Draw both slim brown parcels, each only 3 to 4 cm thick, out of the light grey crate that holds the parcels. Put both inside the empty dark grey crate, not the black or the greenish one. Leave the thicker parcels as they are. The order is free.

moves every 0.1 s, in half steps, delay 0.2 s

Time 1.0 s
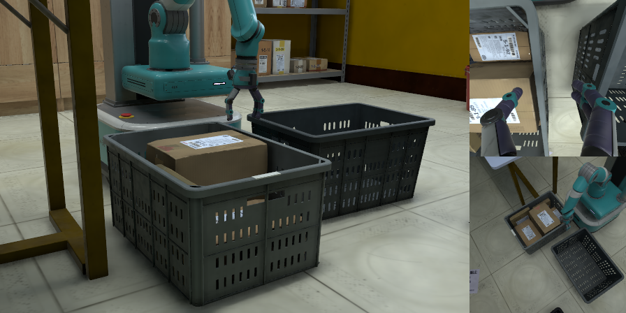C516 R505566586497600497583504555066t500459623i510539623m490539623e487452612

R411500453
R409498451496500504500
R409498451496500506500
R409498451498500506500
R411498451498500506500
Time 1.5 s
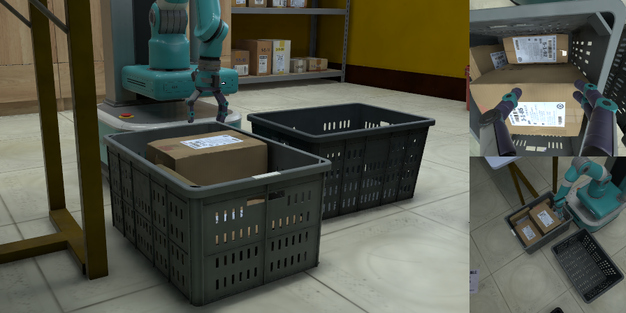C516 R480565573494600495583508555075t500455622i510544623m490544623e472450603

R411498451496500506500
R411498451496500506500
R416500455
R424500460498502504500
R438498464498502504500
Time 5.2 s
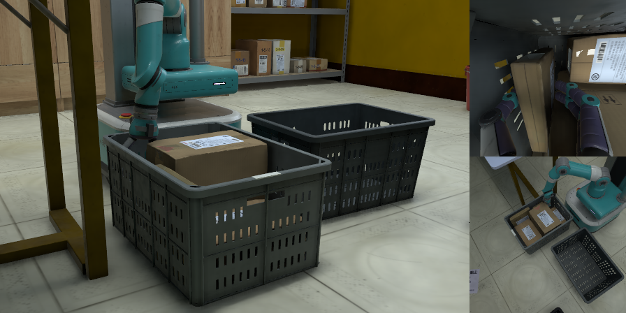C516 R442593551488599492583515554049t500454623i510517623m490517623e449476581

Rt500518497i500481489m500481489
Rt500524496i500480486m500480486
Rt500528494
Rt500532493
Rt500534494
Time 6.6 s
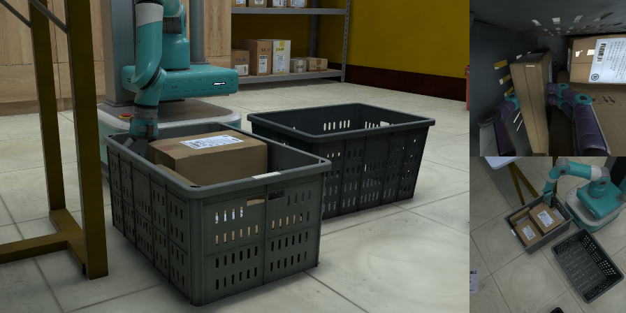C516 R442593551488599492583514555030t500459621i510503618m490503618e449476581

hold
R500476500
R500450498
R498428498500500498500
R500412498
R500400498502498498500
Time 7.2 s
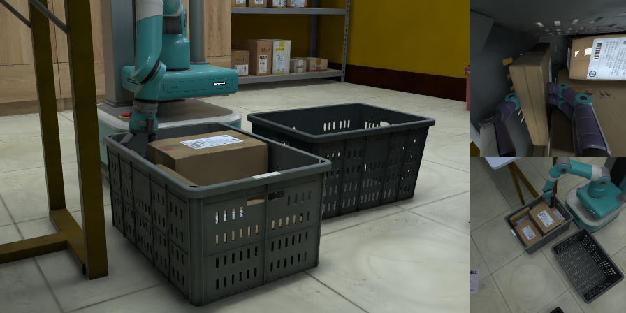C516 R442589551488599492583514554030t500459621i510503619m490504619e449472583

R502392496502498496500
R504390494502500496500
R504388492
R504388492502500498500
R504388492502500496500
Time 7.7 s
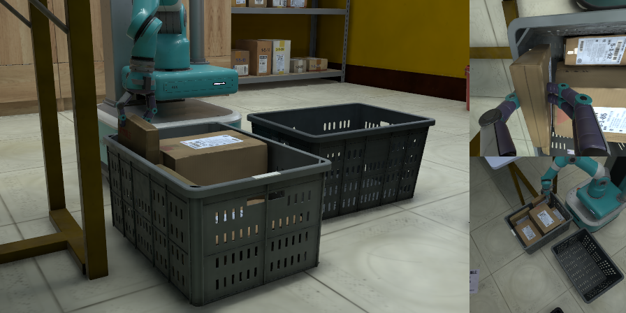C516 R442561550491599494583511555030t500459621i510504619m490504619e448453595

R506390492502500496500
R506390492
R514390495502500498500
R526394503502500496500
R549416519
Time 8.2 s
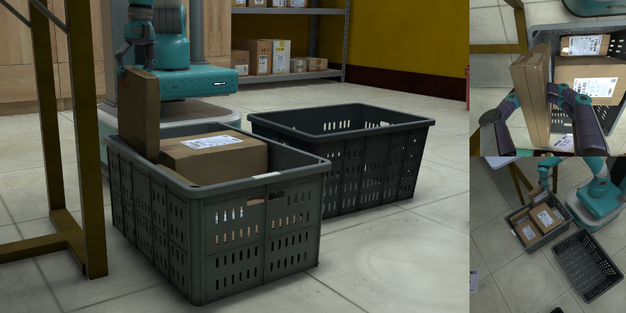C516 R444531548493600495583508555030t500459621i510504619m490504619e448442608

R572440534
R585468547502502500500
R591488553
R595500556500502498500
R597502556
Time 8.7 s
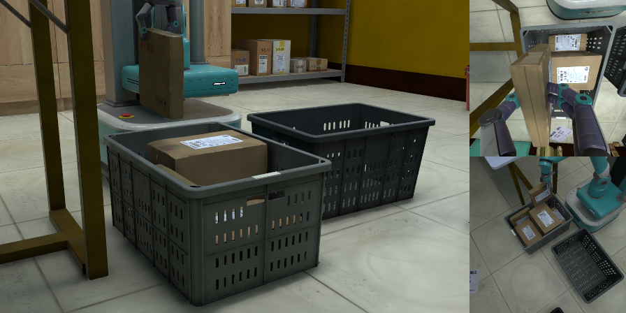C516 R459512555494600497583507555030t500459621i510504619m490504619e453435619

R595502556
R595502556500502500500
R595502556
R595502556
R595502556500502498500
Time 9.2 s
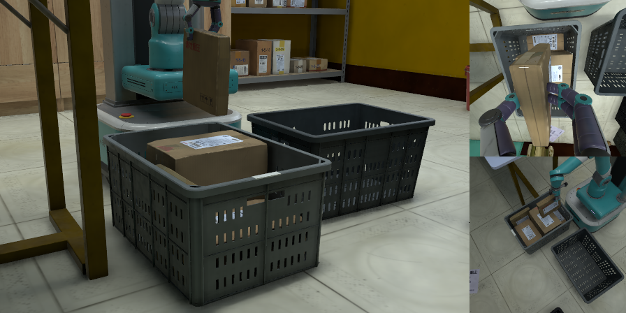C516 R485513570494600497584507554030t500459621i510504619m490504619e461433627

R595502556
R595504556
R595502556
R597502556500502498500
R597502556
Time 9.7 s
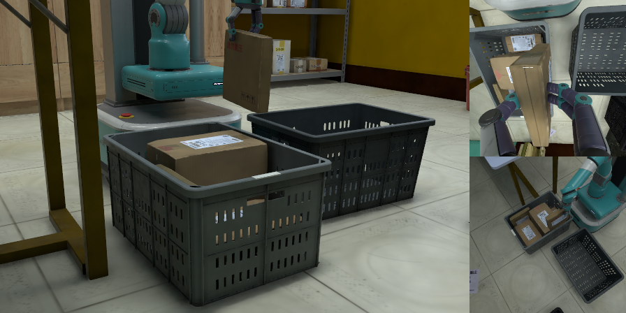C516 R508513583494600497585507553030t500459621i510504619m490504619e470435630

R597504556
R593502553
R589502551498502498500
R579502547
R566502538
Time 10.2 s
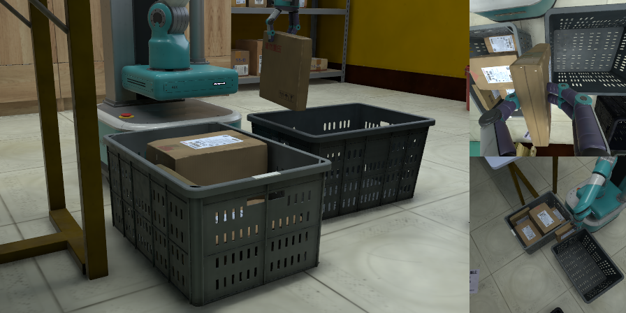C516 R537514599494600497585507552030t500459621i510504619m490504619e484440631

R551502527
R529500516
hold
hold
hold
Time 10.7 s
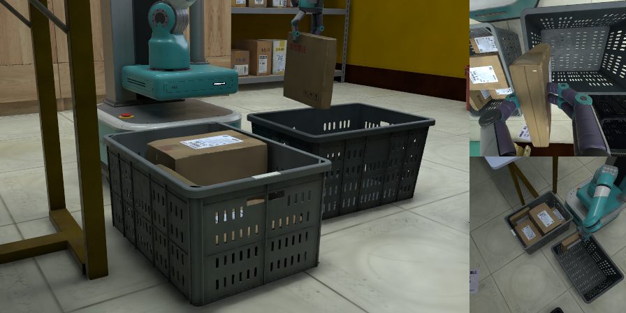C516 R552515608494600497586507551030t500459621i510504619m490504619e495447633

hold
hold
R500498500
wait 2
R496526508
R491556516
R489576517
R489586515
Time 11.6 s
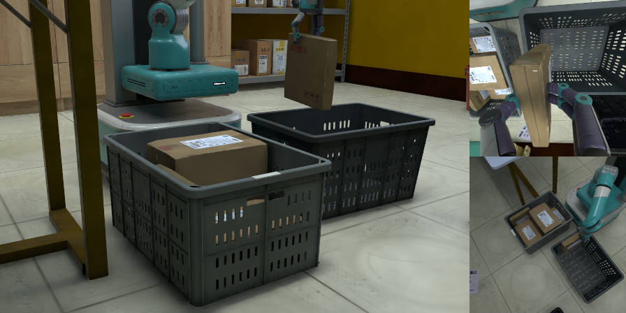C516 R552518609495600497585506552030t500459621i510504619m490504619e495447633

R491594510
R496598506
R498600502
R500600500
R500598500
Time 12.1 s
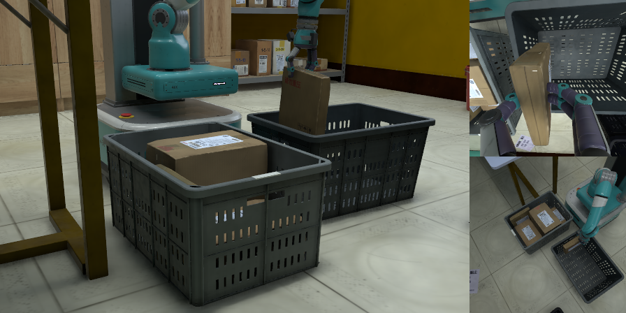C516 R550543612494600497585506551030t500459621i510504619m490504619e500452633

R500598500
R500596500
R500592500
R500580500
R500568498
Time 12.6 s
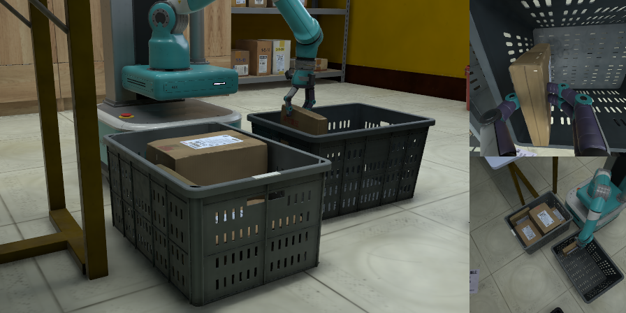C516 R550571612494600497586506551030t500459621i510504619m490504619e510467629

R502554498
R500540502
R493528510
R489520517
R491510514
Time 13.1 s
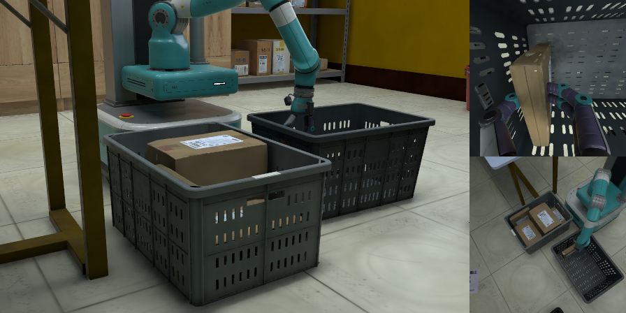C516 R550589612495600497586506551030t500459621i510504619m490504619e515480627

hold
hold
hold
R500500500t500502501i500489494m500489494
R498500500t500499500i500499500m500499500
R498498498t500499500i500502500m500502500
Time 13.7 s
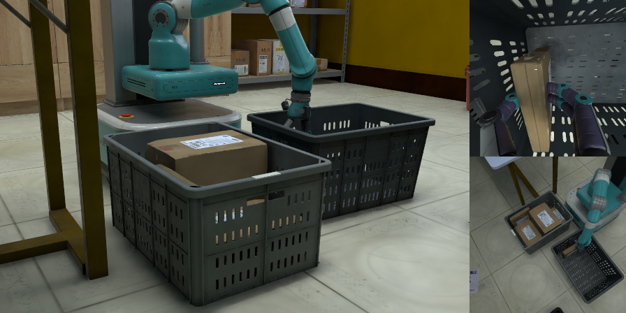C516 R548592615495600496586506551030t500459621i510504619m490504619e516481628

R498496498t500500499i500503500m500504500
R498490498t500499500i500504500m500504500
R498480500t500494500i500514502m500514502
R498462500t500486501i500532504m500532504
R500440500t500488501i500534504m500533504
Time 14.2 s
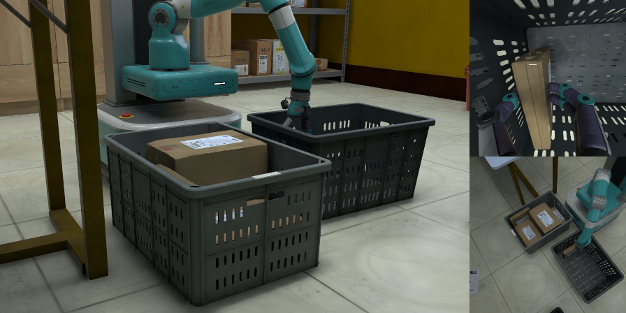C516 R548591615495600496586506551036t500456621i510506619m490507619e516480628

R500420500t500495500m500526501
R498410498t500502500i500514499
R487406485t500506500i500506499
R474416468500502500500t500506500
R461444450498512498500t500507500i500502500m500502500
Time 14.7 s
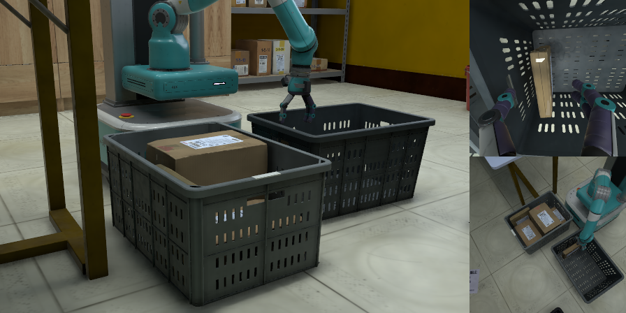C516 R547571614495600496586506552082t500446622i510542623m490542623e510467630

R448474437494524496500t500505500
R440492428494526494500
R436500420494524494500
R435502418492522494500
R432502420492522494500
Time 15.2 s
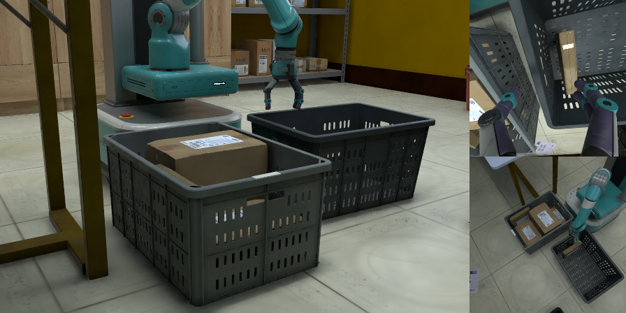C516 R534561598499600494593503537077t500453622i510545623m490545623e498454624

R433502418492522494500
R435502418492522494500
R435502418494522494500
R432502420494524494500
R432502420492524494500
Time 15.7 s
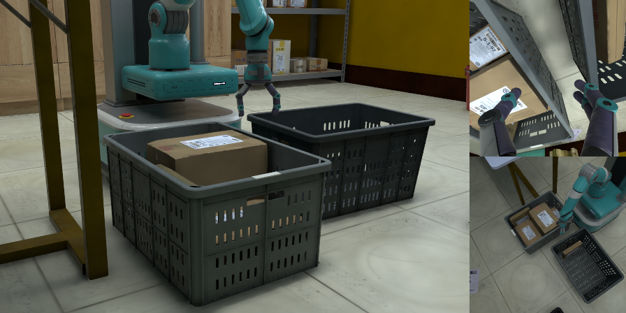C516 R516561576504599487599498517077t500454622i510545623m490545623e487452612

R435502418492522494500
R435502418492522494500
R435502418492522494500
R433504418492522494500
R433502418492522494500
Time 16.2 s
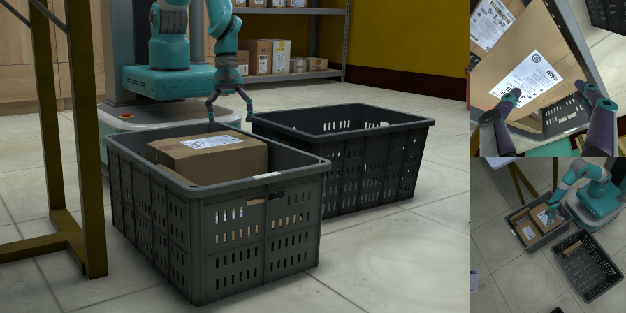C516 R499562556507598481600492497077t500454622i510545623m490545623e476454601

R435502418492522494500
R435502418492522494500
R435502418494524494500
R436502420494522494500
R442502429492520496500
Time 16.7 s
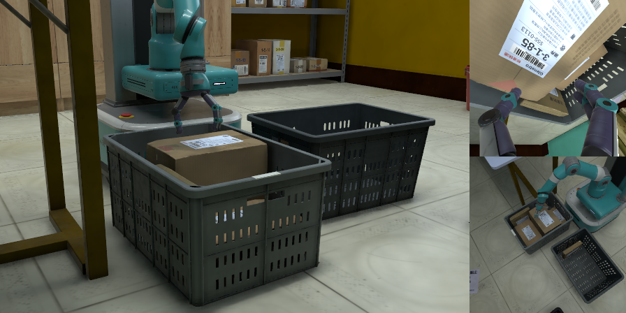C516 R478563531509596473596484475077t500454622i510545623m490545623e464460592

R449502439492518496500
R459502450494514496500
R468502460496510498500
R483500479498506500500
hold
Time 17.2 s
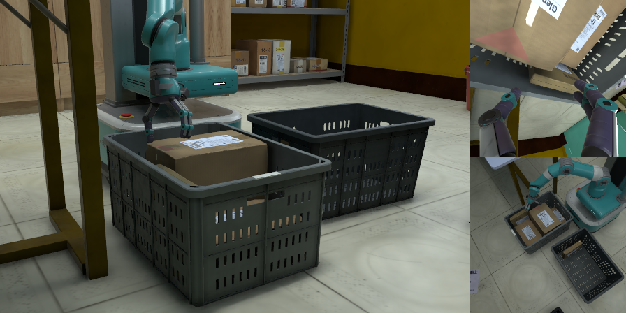C516 R465563515509594468590478461077t500454622i510545623m490545623e455469585

hold
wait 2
Rt500498500i500493500m500493500
R500500498m500477500
Rm500479501
R500500500m500481500
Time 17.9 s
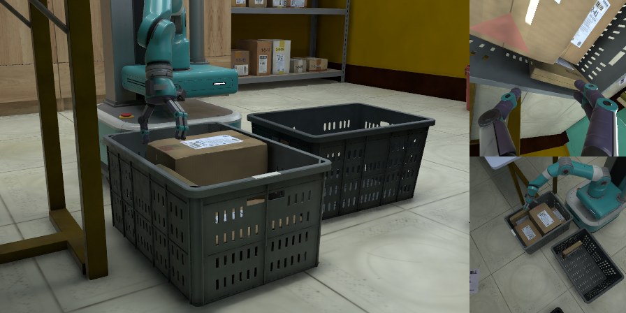C516 R463563513508594467589478459076t500453622i510544623m490544623e454470584

Rm500486499
hold
hold
hold
Rm500499500
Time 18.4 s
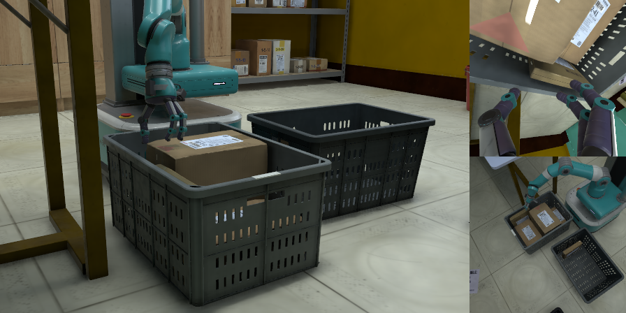C516 R463563513508594467589478459063t500452622i510538623m490519623e454470584

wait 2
R500528492
R503554484500502498500
R503560484
R503550486
R503540488
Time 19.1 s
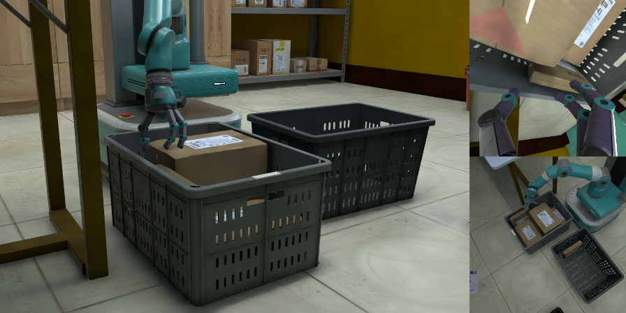C516 R463569511508594467588478459061t500452622i510538623m490515623e454476582

R502528492
R504516498498494502500
R504510502498486504500m500501501
R504508506496480506500m500502503
R506510508492476504500m500504504
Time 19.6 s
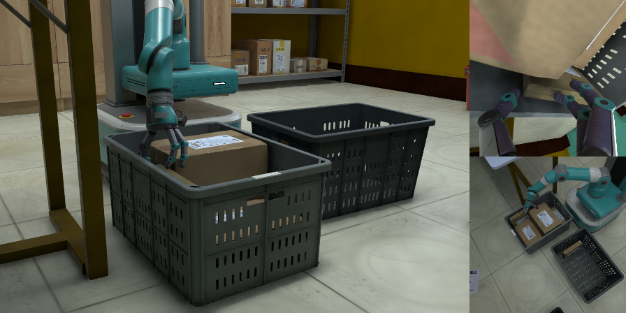C516 R464578508509594466588477459060t500452622i510538623m490514622e455484579

R508510506490474503500t500499500m500503504
R508510506490474505500t500499500m500504504
R510504503492476508500t500497500m500506504
R510500497498480508500t500494500m500509504
R512502493499478510500t500492500m500512503
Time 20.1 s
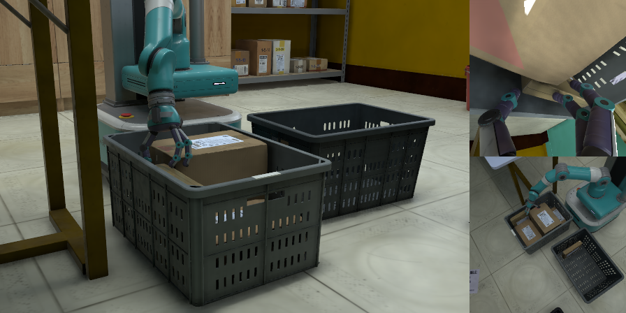C516 R466577509513591461595478480059t500452622i510538623m490513623e454481580

R515506491499472514500t500491499m500511501
R519508485499470516500m500508499
R519506479497470516500t500492498m500497498
R521506477497468516500t500494497m500493498
R521508475497468514500t500495497m500493499
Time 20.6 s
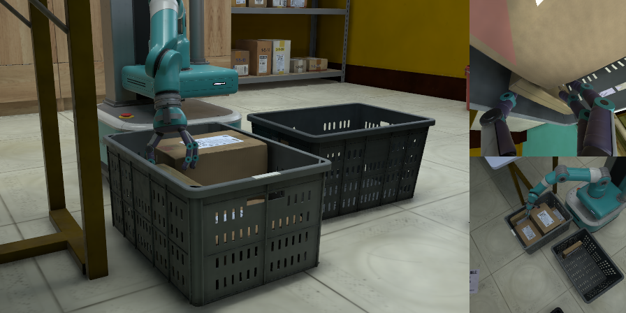C516 R470578508513592462599488504068t500448623i510538623m490524626e457484579

R522510473497468514500t500497496m500495499
R522512473497468516500t500498497
R517514475497468516500t500499499
R515514477497468514500t500500502
R513514483497470514500t500502504
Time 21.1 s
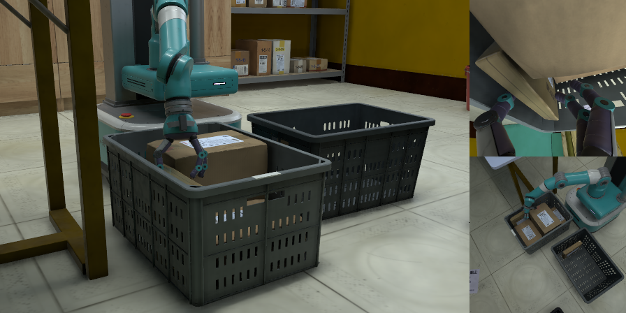C516 R476581501510593464595502532065t500448620i510538623m490516624e461495578

R511514489497472512500t500505505
R506508492500482508500t500504504
Rt500503501
R500500500t500501498
Rt500500497
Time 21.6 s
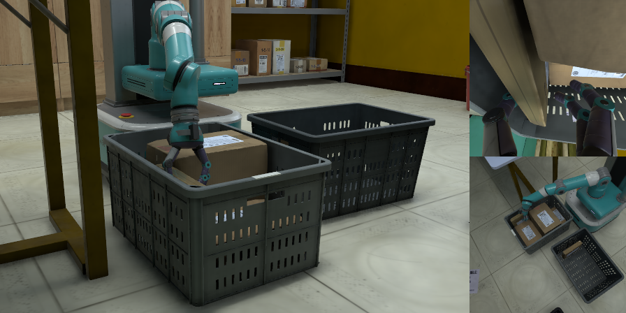C516 R479584497509593465583513555061t500452625i510538623m490516623e462509578

Rt500499498
hold
Rt500510500i500493500m500492500
Ri500482501m500478490
Ri500477497m500478489
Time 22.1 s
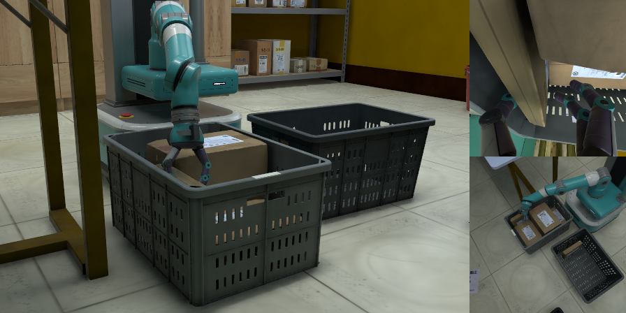C516 R479584497509593465583513555060t500452623i510538623m490515623e462509578

Rt500506499i500476494m500483490
Rt500508499i500477492m500486489
Rt500512498i500478489m500481485
Rt500515498i500480488
Rt500518498i500484489
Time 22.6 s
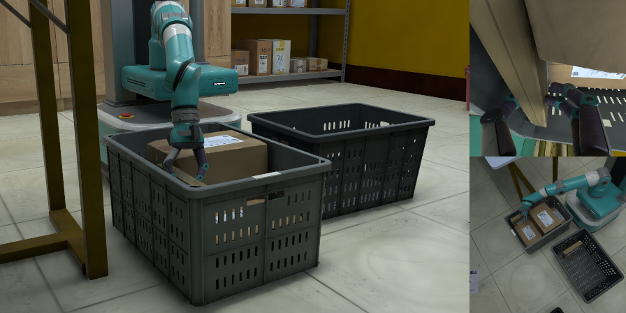C516 R479584497509593465583513555032t500459622i510510619m490500617e462509578

Rt500522498i500483485
Rt500526498i500483485
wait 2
Rt500506500
Rt500510500
R500494500t500514500
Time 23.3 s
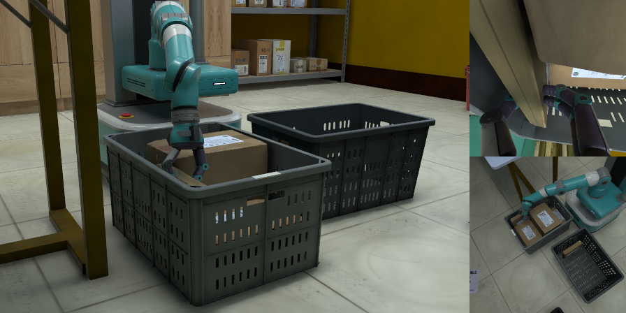C516 R479585497509593465583513555025t500459622i510499613m490498616e462509578

Rt500523499i500486487
Rt500531498
Rt500533497
hold
R500492500
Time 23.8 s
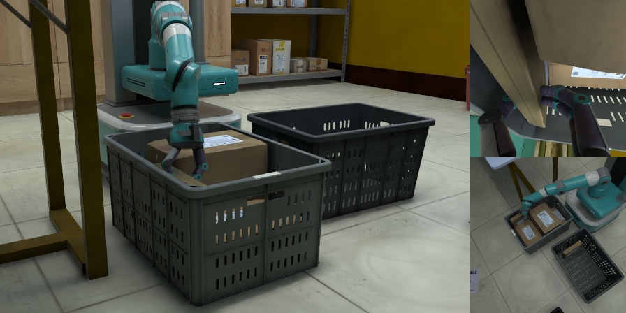C516 R479584497509593465583513555025t500457622i510496612m490496615e462509578

R500474500
R500450500
R500426500500500498500
R500410500
R498400502
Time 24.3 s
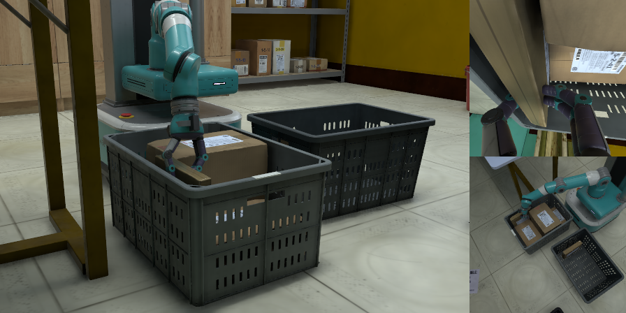C516 R479578497509593465583512555025t500459623i510498613m490498616e462503578

R496392506502500500500
R491388510502500498500
R491388514
R491388514
R491388514502498500500
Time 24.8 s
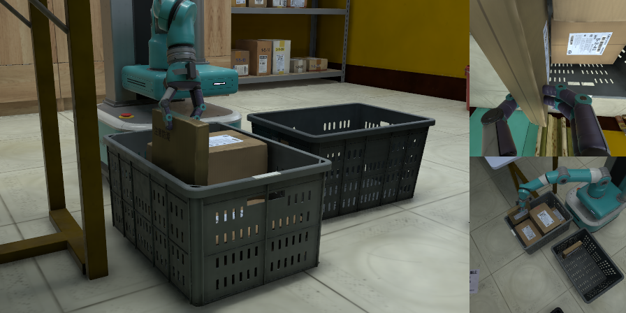C516 R478550499511593466583510554025t500459623i510498613m490498616e461482580

R493390516502498498500
R499392520
R514400537
R531418556502500500500
R548446571502502498500
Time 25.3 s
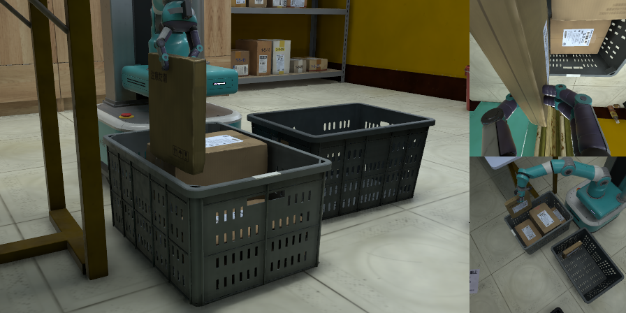C516 R477521504512593467583509555025t500459623i510498613m490498616e459466587

R562472580
R569488584
R569496586
R569500586
R569500584500502502500
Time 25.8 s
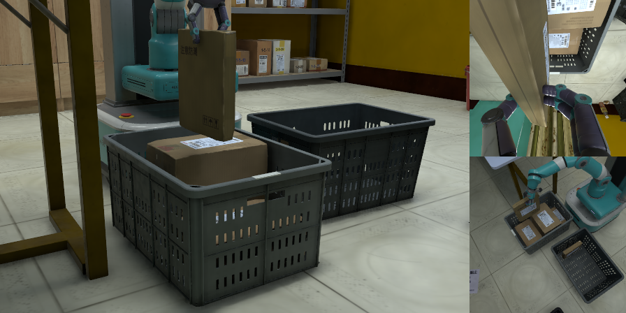C516 R492512524513593467584508554025t500459623i510498613m490498616e463448602

R569500584
R569500584
R569500584502500500500
R569500582
R569500584
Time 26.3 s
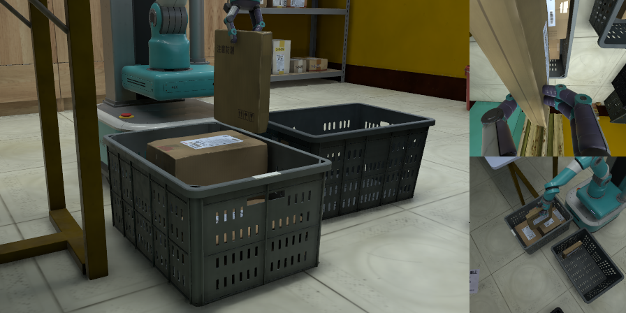C516 R511513546512593466584508553025t500459623i510498613m490498616e470440617

R567500584
R569498584500502500500
R569500582
R569500582
R569500582
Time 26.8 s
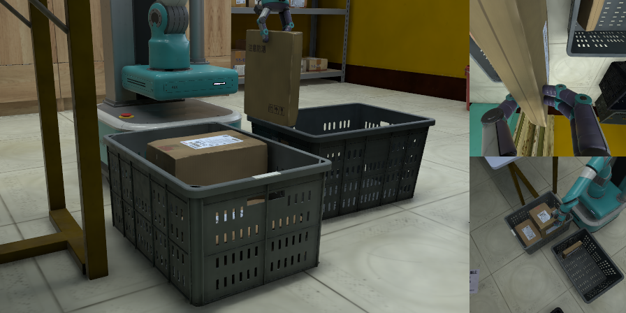C516 R531513569511593466585508552025t500459623i510498613m490498616e476438627

R569500584
R569500584
R569500584502502500500
R569500584
R569502584
